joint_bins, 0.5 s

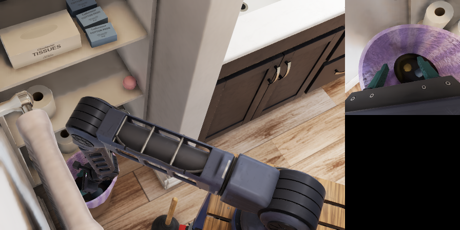R joints 9 91 -10 92 -35 -40 12, 794 -220 313, 51 15 -84, 28 -96 0, 74. Camera 420 340 2010, 5 -51 -86, -96 -26 10

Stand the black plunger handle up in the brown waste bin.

120 94 124 182 155 127 130 138
